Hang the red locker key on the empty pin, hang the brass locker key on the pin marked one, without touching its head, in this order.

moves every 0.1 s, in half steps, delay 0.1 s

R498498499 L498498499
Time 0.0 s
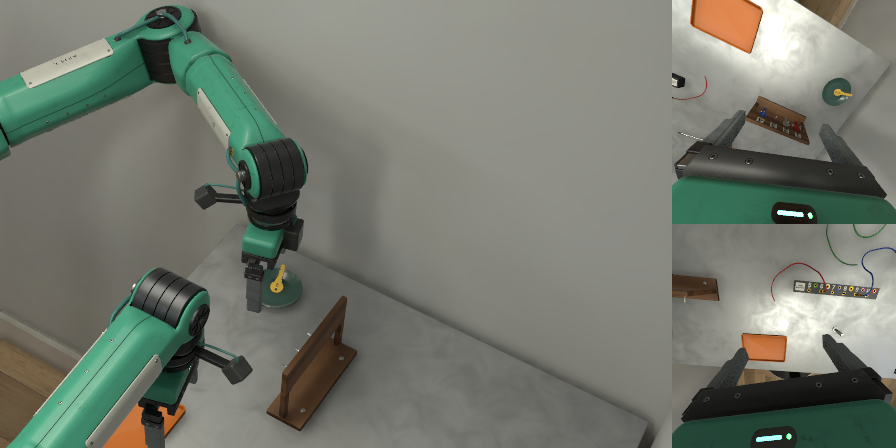C545 R477804459500600500475500403110e427759381 L504805521500600500526500597110e461762603

B497496500
B491486500
B482473500
B475463500
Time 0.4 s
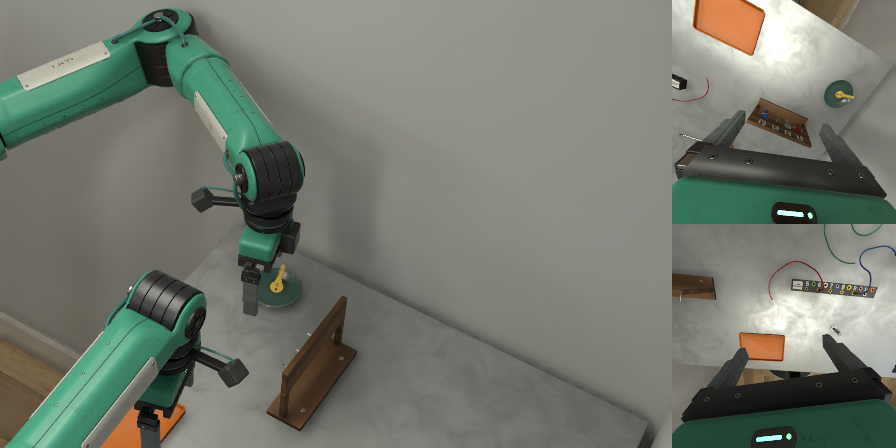C545 R473804456499600500475500403110e422759377 L500806517499600499526501597110e456762599

B471457500
B470455500
L501502502 B472458500
R501502502 B478467500
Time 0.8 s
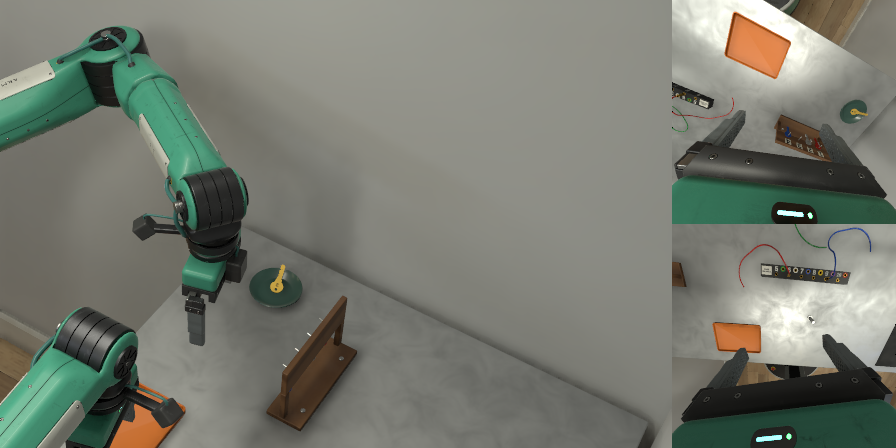C545 R457803441500600501475501403110e409759365 L484804502500600500526500597110e443762587

B485478500
hold
hold
hold
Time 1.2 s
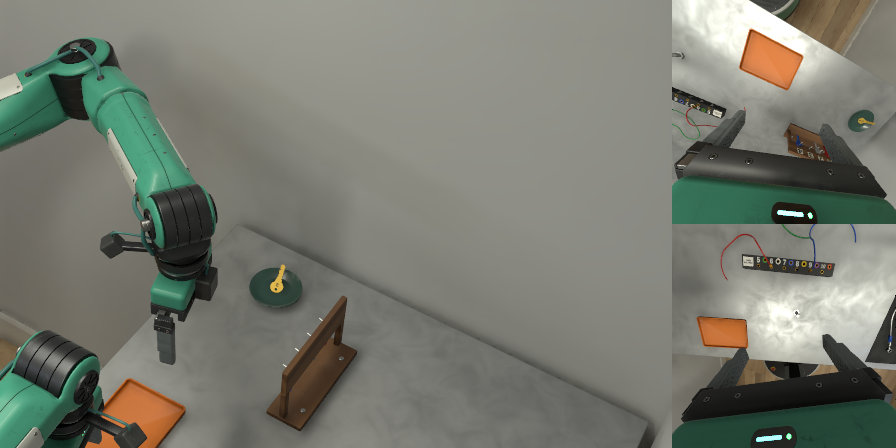C545 R450804434500600501475501403110e400759357 L477805496500600500526500597110e434763579

hold
hold
hold
hold
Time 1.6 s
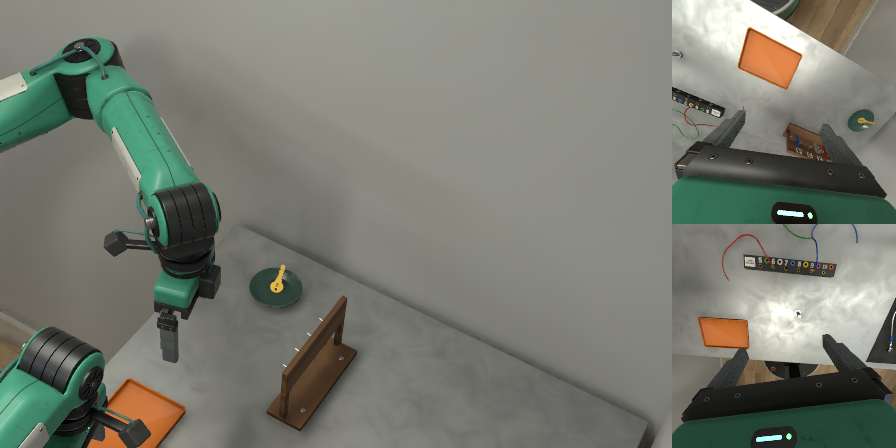C545 R450804435500600500475500403110e401759358 L477805497500600500526500597110e434762579

hold
L501502504499490498497
L504506509496480493491
L510510517493468488500
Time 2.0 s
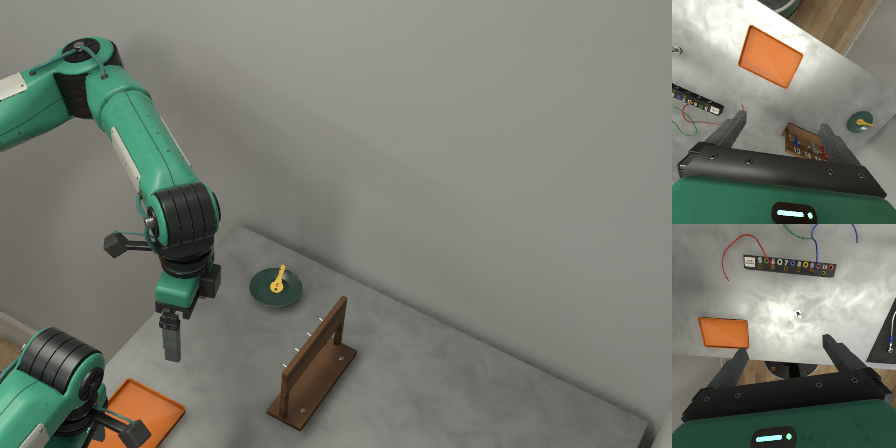C545 R451804435500600500475500403110e401759357 L478805497501600499521501598101e434763580

L514516523487456486493
L519520530483446485500
L520522533481442484493
L520522533480440484500
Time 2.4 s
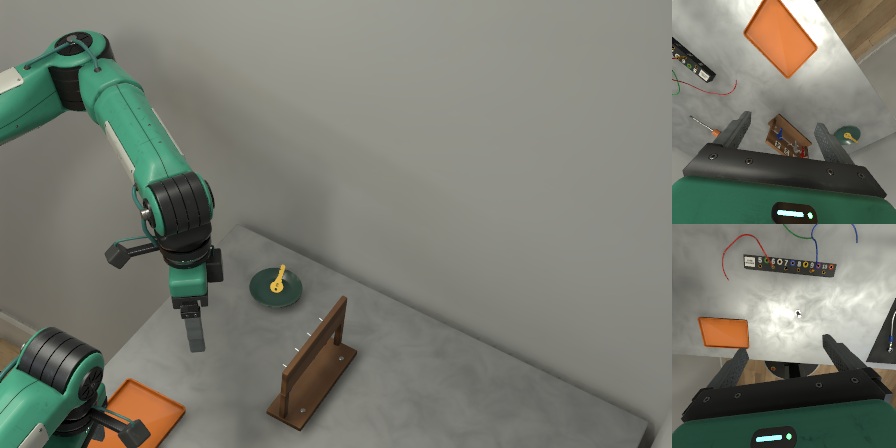C545 R450804435500600500475500403110e401759357 L482809503513599492487510599087e430766588

L521520531475440485492
L520520533473442486500e465520544
L520522533470444488493e463520544
L522520533470444489500
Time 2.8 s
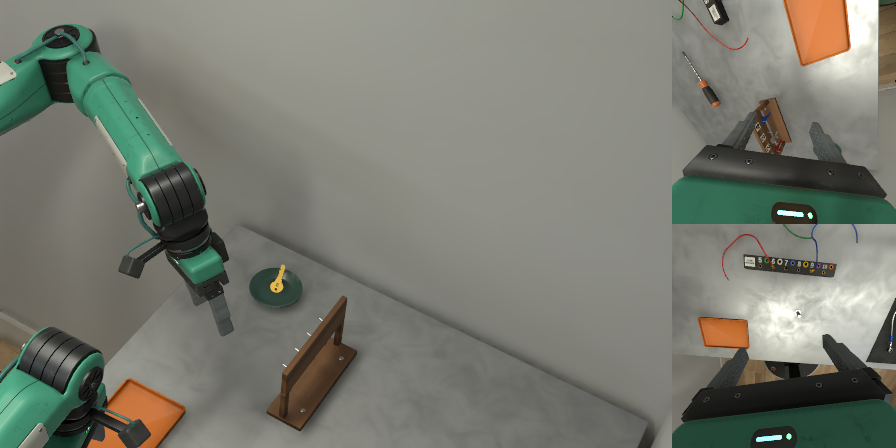C545 R450804435500600500475500403110e401759357 L487815510529594483448531580072e422771598

L522520533467444491493
L521520531465446492500
L520520533462446494492
L520520533460448493500
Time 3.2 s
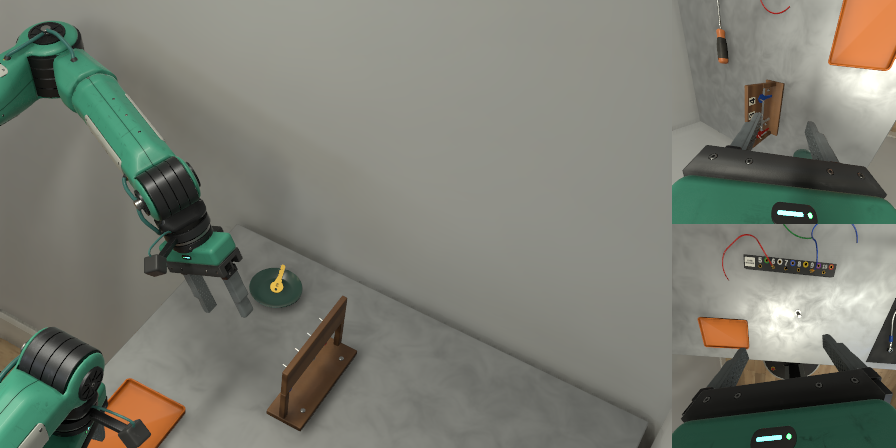C545 R450804435500600500475500403110e401759357 L493820518545585474423552536057e412778608

L520520533458450495493
L520518533455452496500
L519518534453454497492
L518518534451456499500
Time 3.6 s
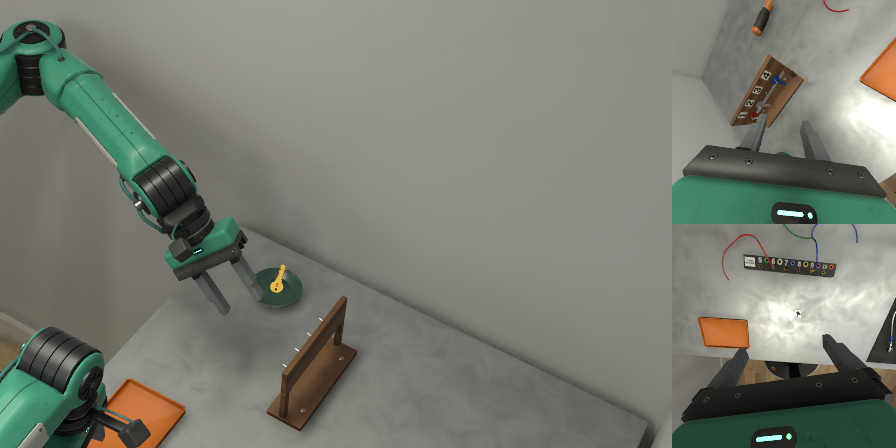C545 R450804435500600500475500403110e401759357 L497824525557575467419558494042e405781613

L518518532451456499493
L520518533450458501500
L520518533448462502493
L519516534446464501500
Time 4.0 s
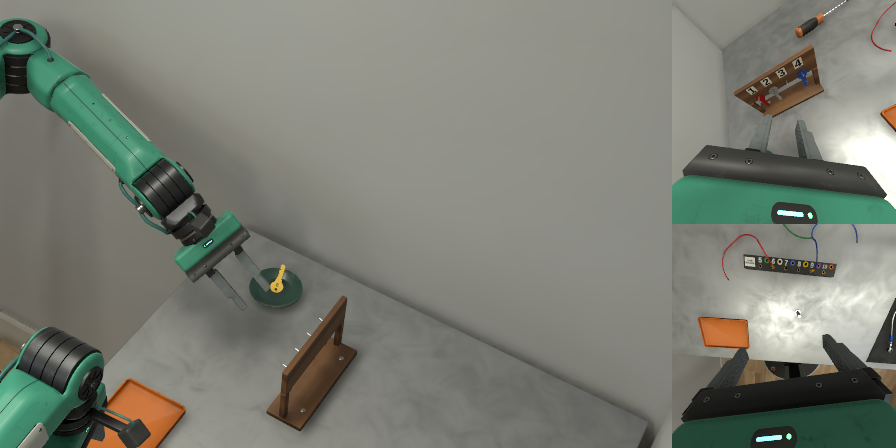C545 R450804435500600500475500403110e401759357 L501829532568562461428546449028e398785618

L519516534443466503492
L521518531443468503500
L524522525447472504500
L533528509460480503500
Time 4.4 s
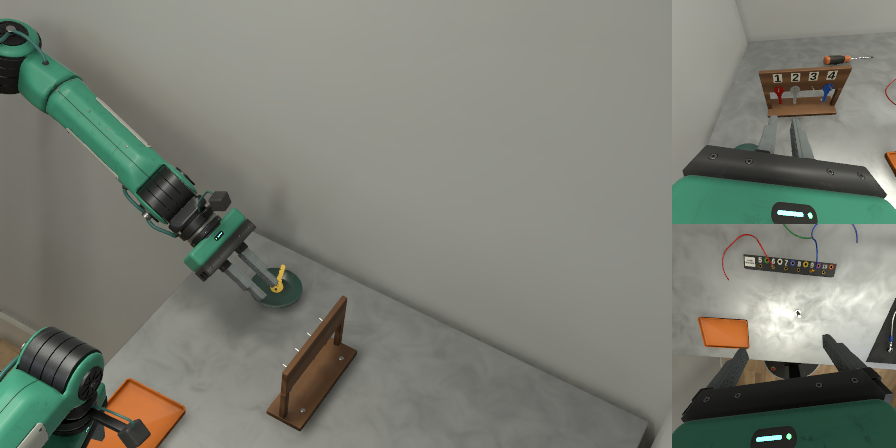C545 R450804436500600500475500403110e401759357 L506833539577546456443516419020e392787621

L543532493472488503500
L542532483e542522476
L534524482496498499497
L520510487499498498497
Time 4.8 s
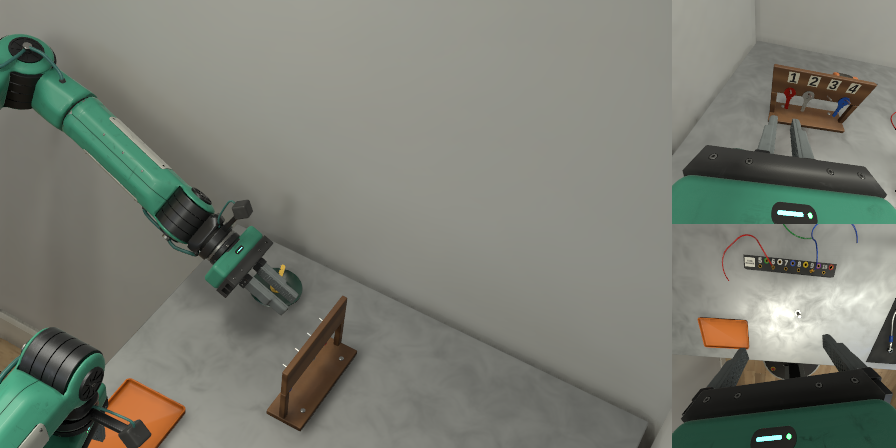C545 R451804435500600500475500403110e401759357 L515840538579540454449500414019e398792617

L508506494500498500500
hold
hold
L498498499
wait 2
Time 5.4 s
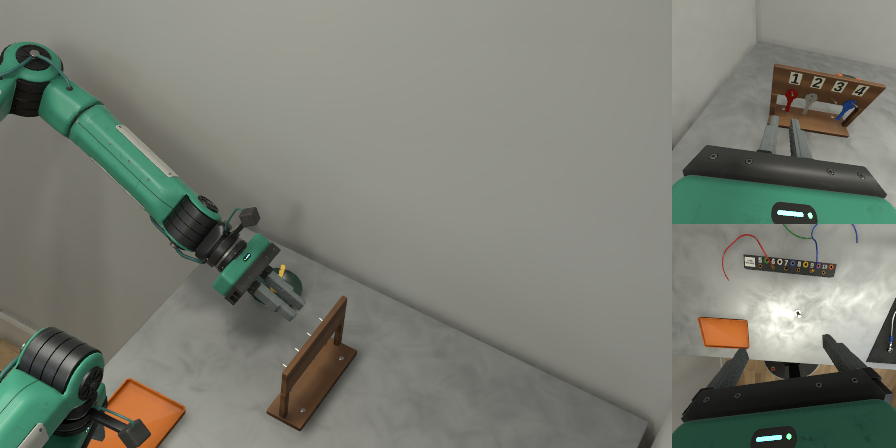C545 R450804435500600500475500403110e401759357 L518842537579540454450500413017e401794615

hold
hold
L497496497
L495494496
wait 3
L510504488
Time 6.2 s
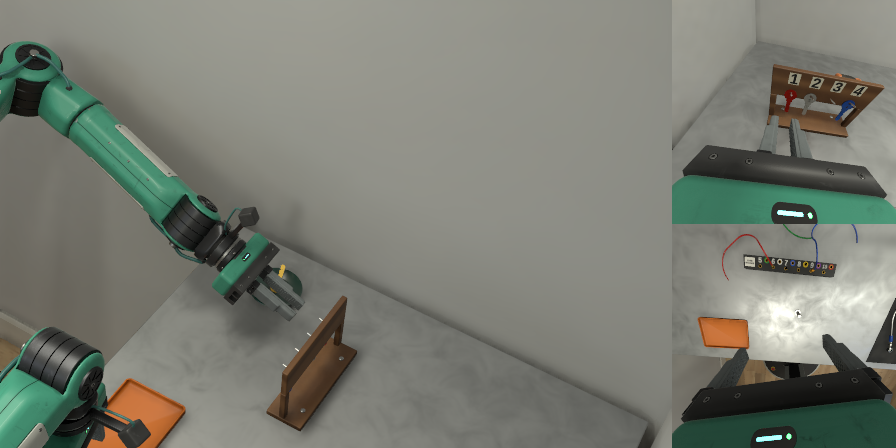C545 R450804435500600500475500403110e401759357 L517841536579540454450500413017e401794616

L523510477
L533516470
L536518467498502501500
L531516471
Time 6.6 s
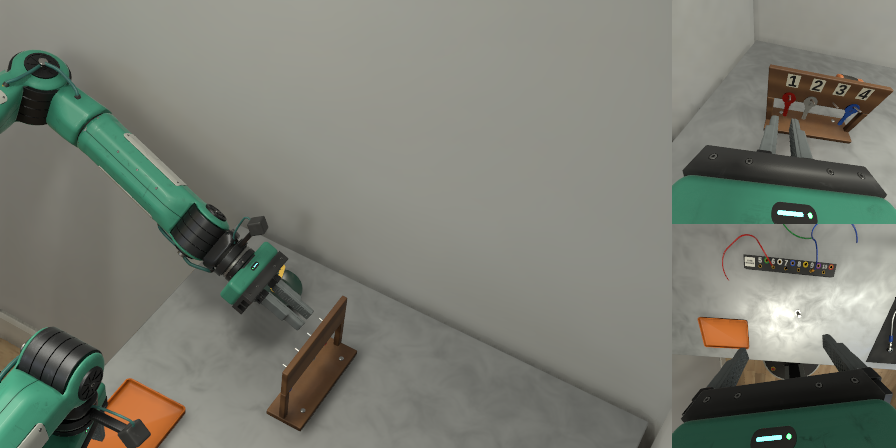C545 R450804435500600500475500403110e401759357 L522844533579540454450500413017e405797612

L525510478
L519508484
L516506488
L508502492
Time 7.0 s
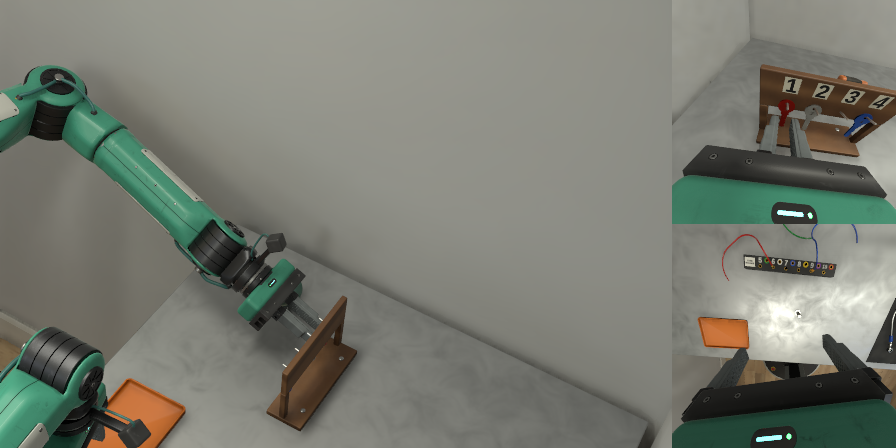C545 R450804435500600500475500403110e401759357 L528847528579540453449499414017e412799607

hold
hold
L497496497501500498483
hold
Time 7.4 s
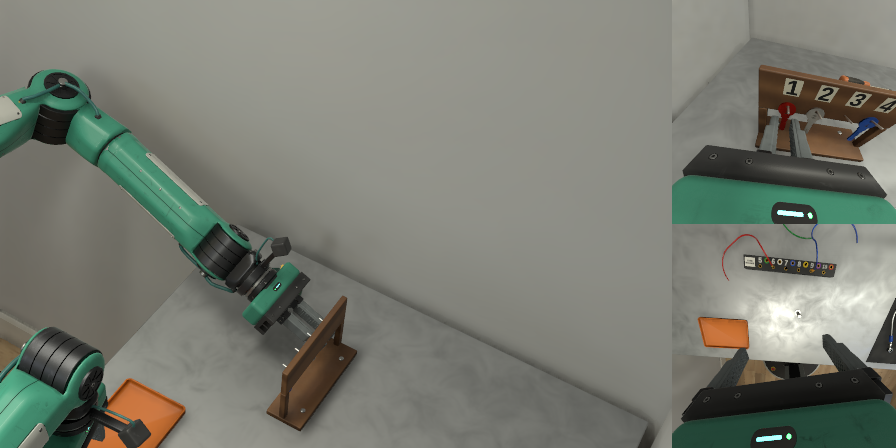C545 R450804435500600500475500403110e401759357 L530848527579540453449499414017e413800606

L497498497500500500500
hold
hold
hold
L486494504
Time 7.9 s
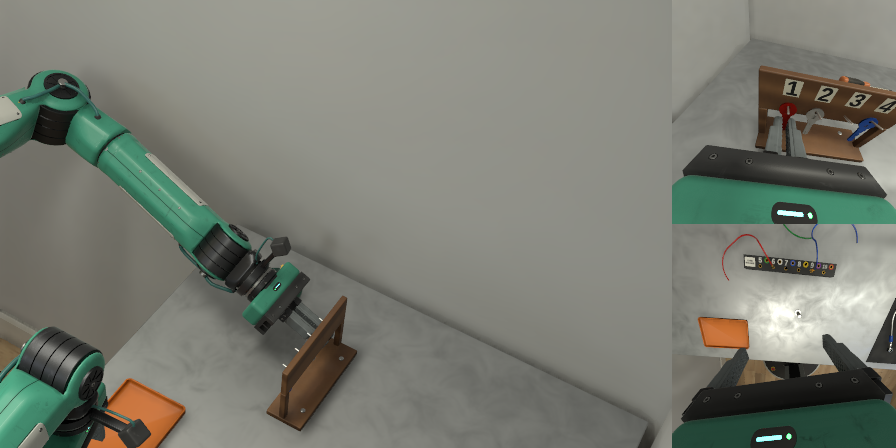C545 R450804436500600500475500403110e401759357 L530848527579540453449499414007e413800606

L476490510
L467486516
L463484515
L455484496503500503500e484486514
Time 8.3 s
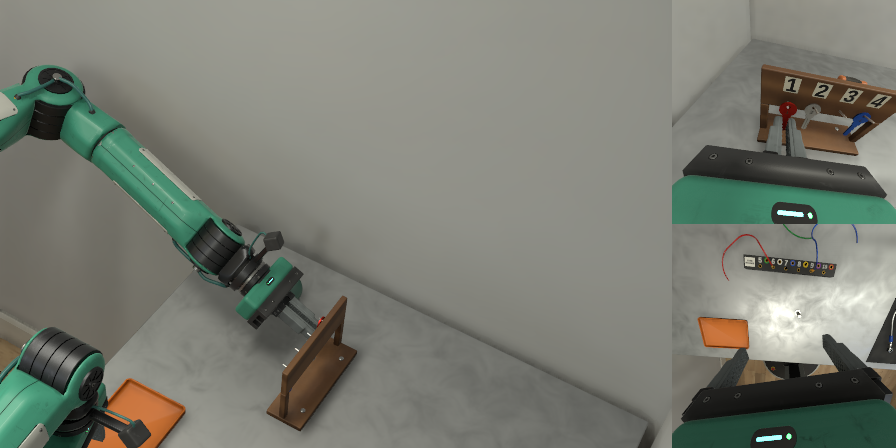C545 R450804435500600500475500403110e400759357 L525846530579540453450499414007e408799610

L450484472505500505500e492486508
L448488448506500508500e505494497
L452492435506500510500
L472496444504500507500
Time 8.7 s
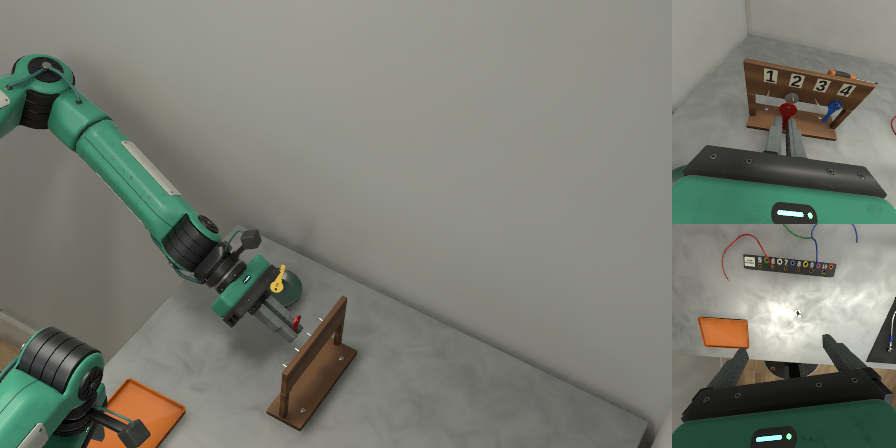C545 R450804435500600500475500403110e401759357 L516844524577544454449500414007e406797611

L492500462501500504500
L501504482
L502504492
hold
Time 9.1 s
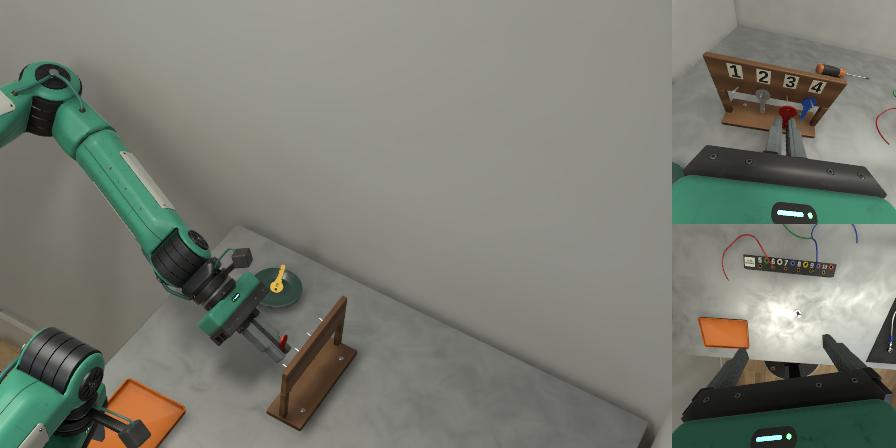C545 R451804435500600500475500403110e401759357 L513844516576548455450499414007e410799608

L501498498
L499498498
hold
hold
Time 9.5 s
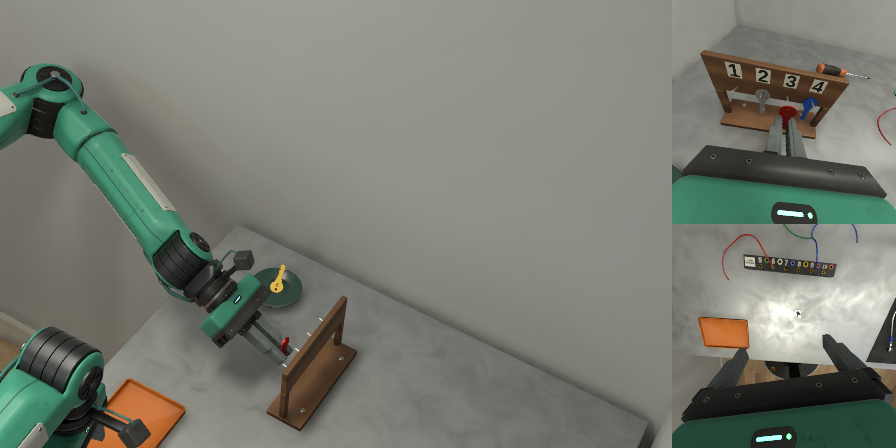C545 R450804435500600500475500403110e401759357 L513845516576548455450499414007e410799608

hold
L508500494
L518504488
L516504488
L508502494502500501500
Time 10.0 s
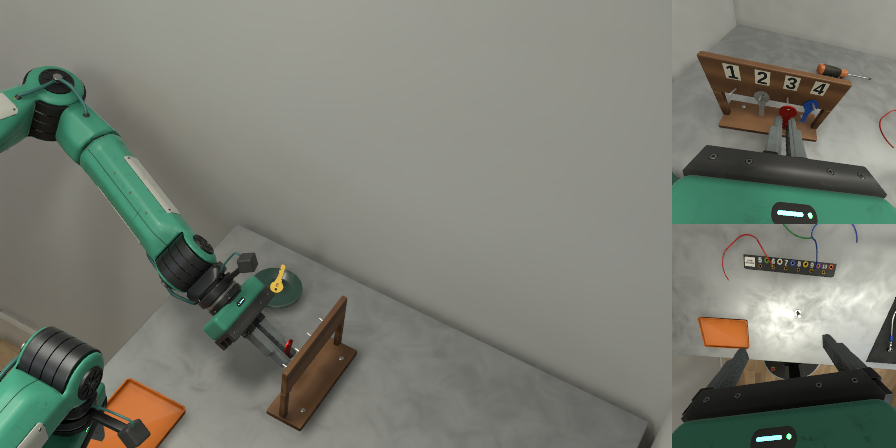C545 R450804435500600500475500403110e401759357 L515845515576548455450499414007e412800607

L503500497
L501500496
L502504494
L504504495
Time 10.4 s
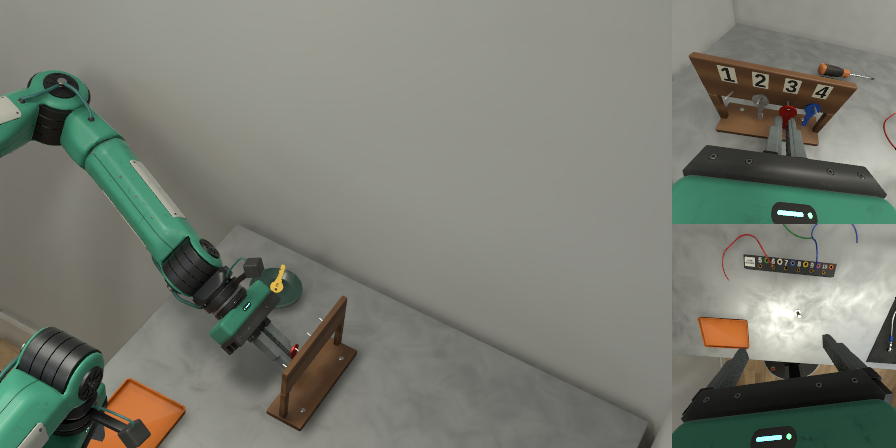C545 R450804435500600500475500403110e401759357 L517846514575548455449499414007e413800605

L504502493
L506502493
L504502493
L502500494
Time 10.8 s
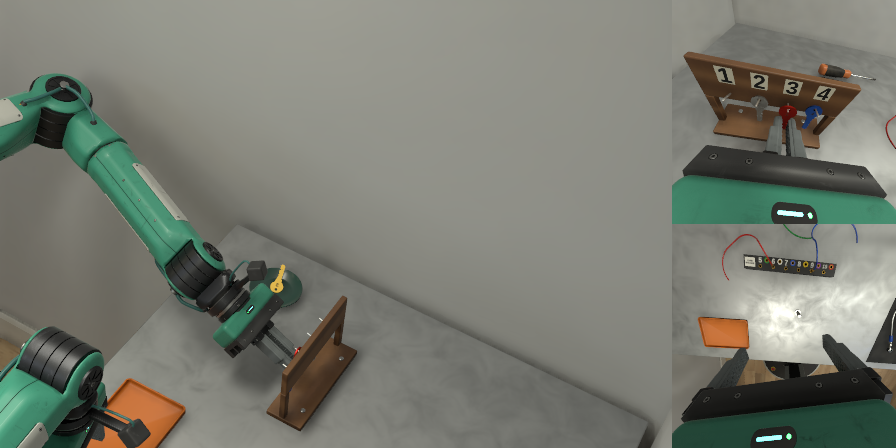C545 R450804436500600500475500403110e401759357 L519847513575548455449499414007e414801604

hold
L499500498
hold
hold
L499500496
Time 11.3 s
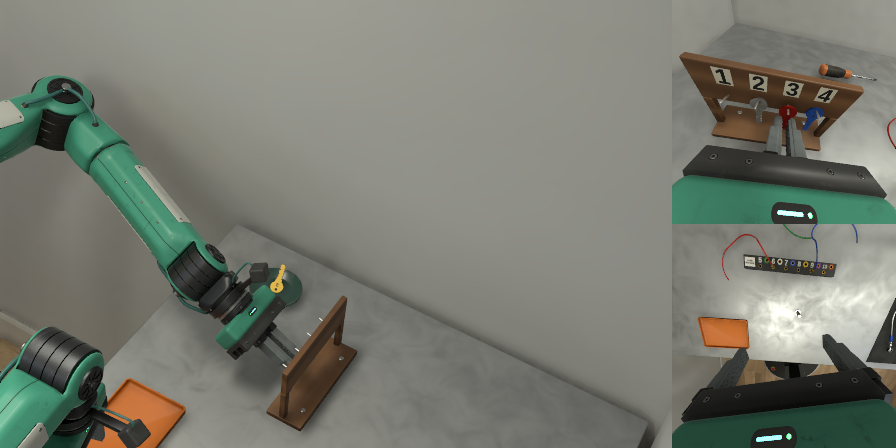C545 R450804435500600500475500403110e401759357 L519847512576548455450499414007e415801604

L502502494
L504502493
L502502494500500500511
L499500496
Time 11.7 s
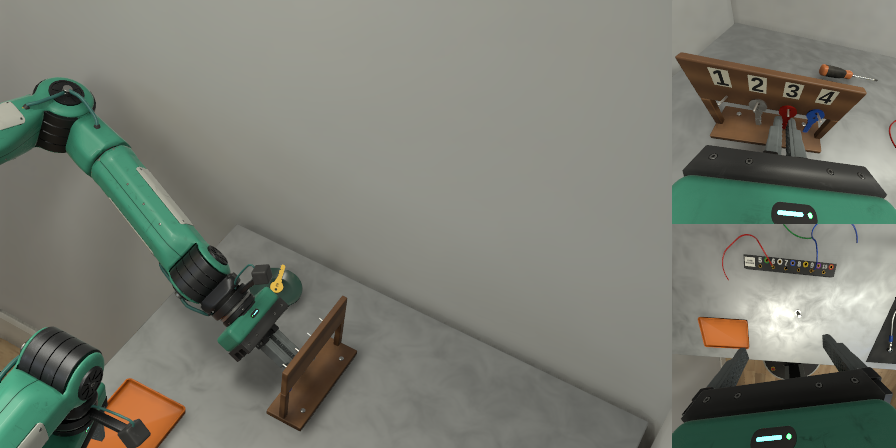C545 R450804435500600500475500403110e401759357 L521848512576548455450499414013e416802603

hold
hold
hold
hold
L483492508
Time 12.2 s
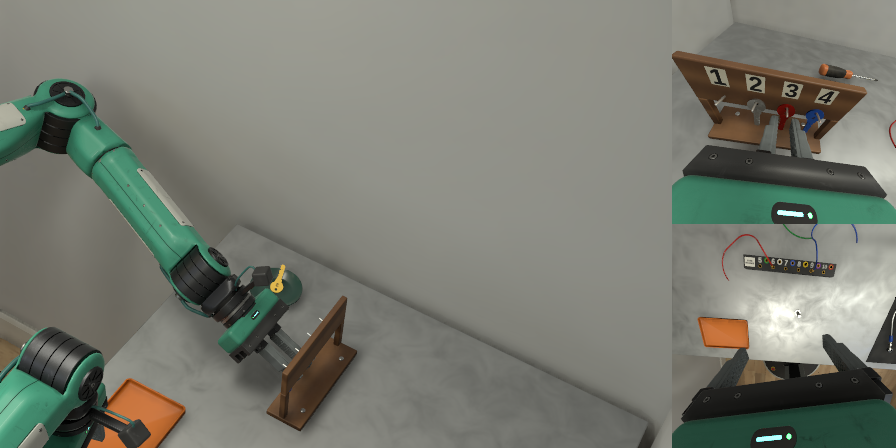C545 R450804435500600500475500403110e401759357 L521848511576548455450499414018e416802603

L466486518e479482523
L451472526504500507500e478462527
L446456531510500515500
L449452536521502522500
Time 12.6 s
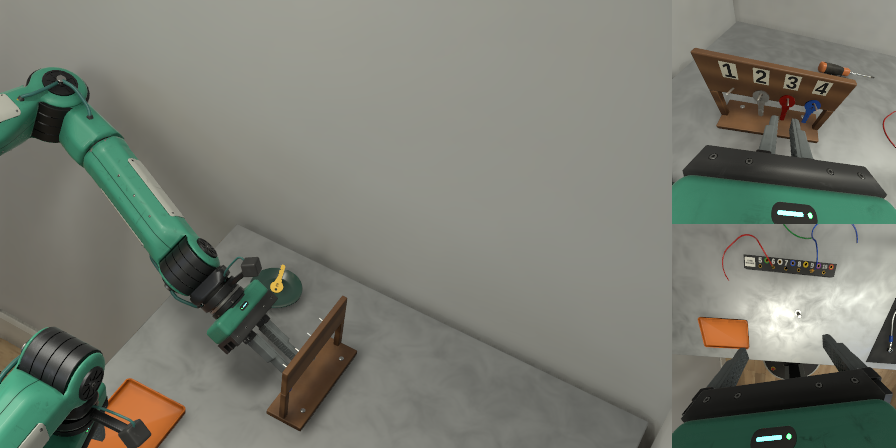C545 R450804436500600500475500403110e401759357 L515845515575550456450499414018e412798607

L458456538530506525500
L476476541540512519500
L492498543547516511500
L502510546548518507500
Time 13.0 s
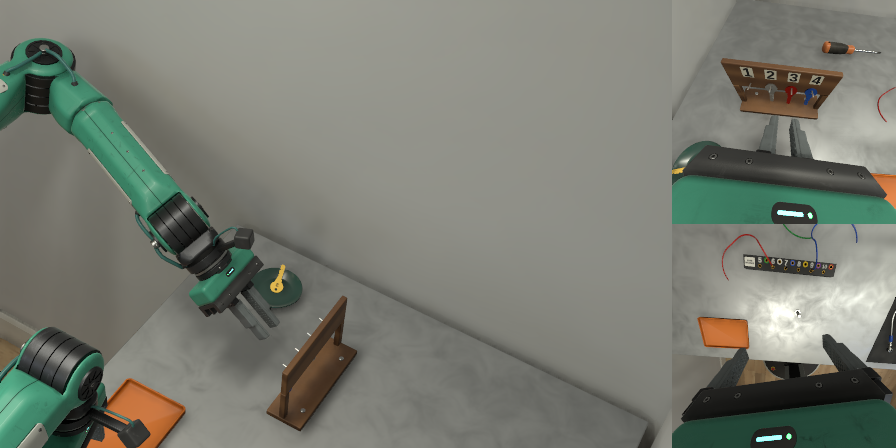C545 R450804435500600500475500403110e401759357 L507837524564569466446510417018e408788611

L504510547548520507500
L504510547547520509500
L504510547547522511500
L503510549546522513500
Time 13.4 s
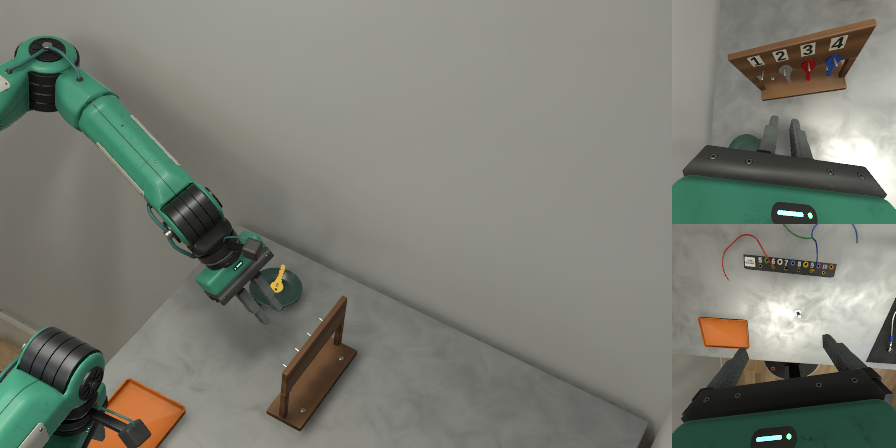C545 R450804436500600500475500403110e401759357 L508840534557581484434534433018e411786609

L504510547544522514500e524484482
L502510546543524518500
L502508546542524520500
L502510546540526520500
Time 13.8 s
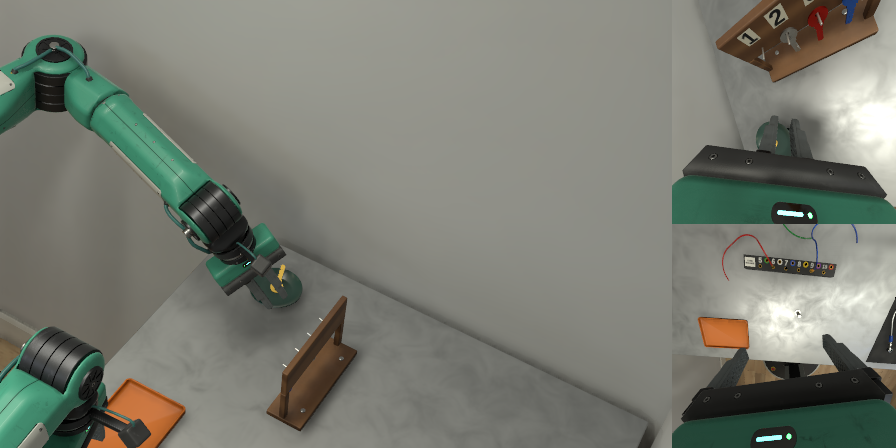C545 R450804435500600500475500403110e401759357 L509843546545589506418544463018e416783605

L503508549538526521497
L501508548539526525500
L502506546536526527500
L502506544536526529500
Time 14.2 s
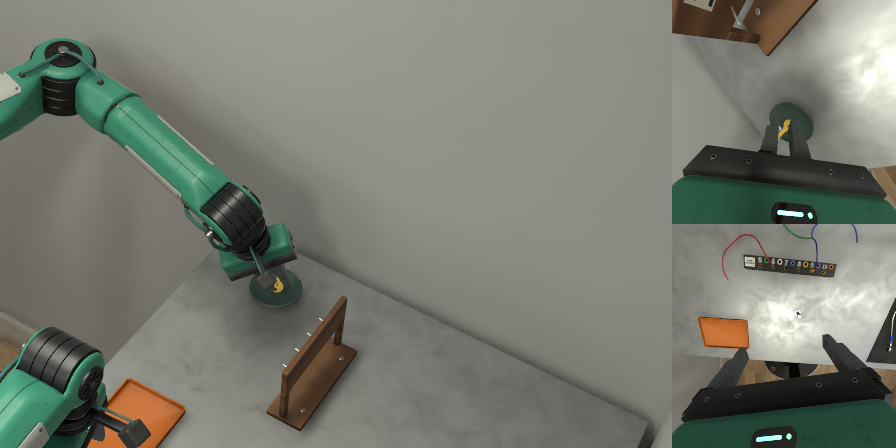C545 R450804436500600500475500403110e401759357 L510846556532592524407535493015e420781601

L502506546533524530500
L501506542529524529500
L501504540526522526500
L500502529521516522500
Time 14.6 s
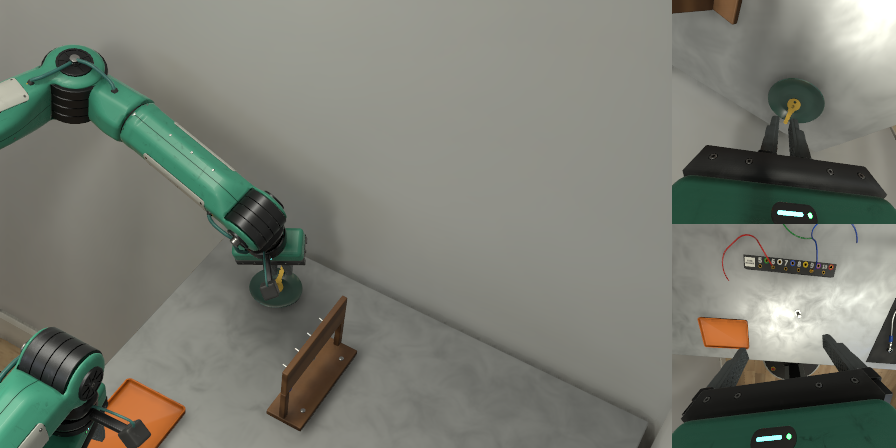C545 R450804435500600500475500403110e401759357 L511848566519590540402513517015e425781596

L498500520514510516500
L499498510508506508500
L498498506503502503500
hold
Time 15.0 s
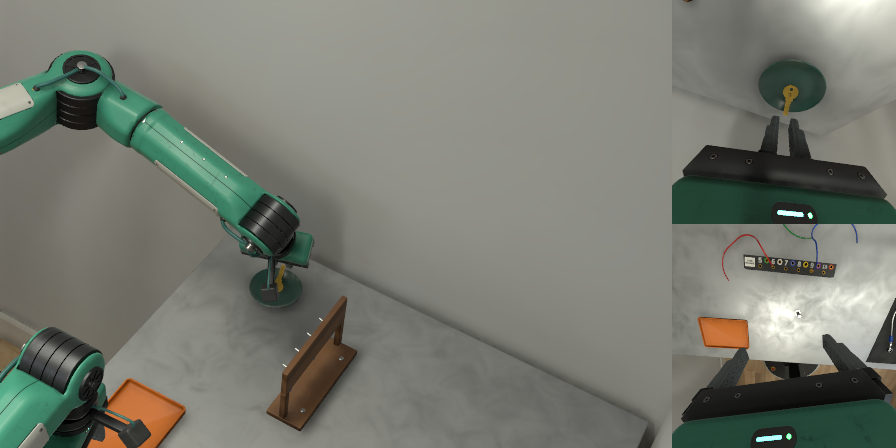C545 R450804435500600500475500403110e401759357 L511849570513587547403501524015e427780594

hold
hold
L499496498502502501500
hold
L498496499500500500500
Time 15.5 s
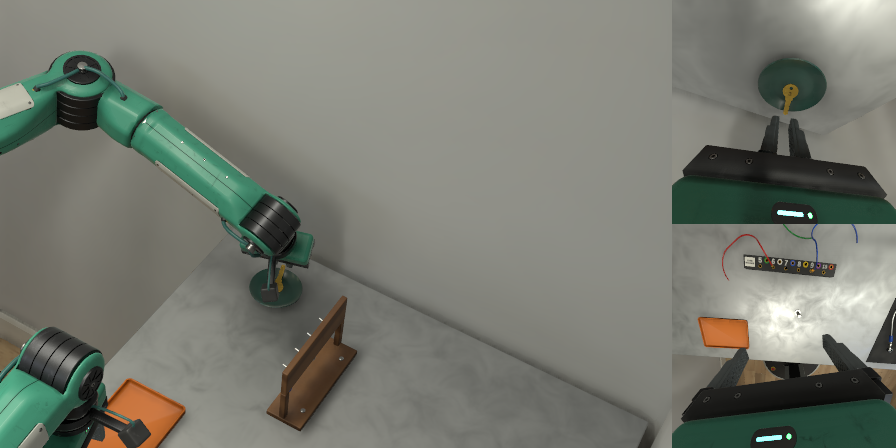C545 R450804435500600500475500403110e401759357 L511849571512587548403500525015e427780594

hold
hold
L496510499
L494520498501498498500
